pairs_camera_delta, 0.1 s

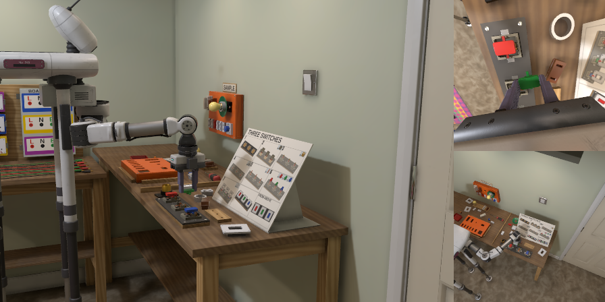R -135 130 1715, -1 98 18, 87 -8 49, 39. Base. Camera 1348, 1 -99 -17

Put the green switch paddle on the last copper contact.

position x=-15 y=+9 z=-40 rotation rx=-0.6 ry=+4.9 rz=+0.8 grip=-4 | base forward=+0 left=+0 turn_left=+0.0
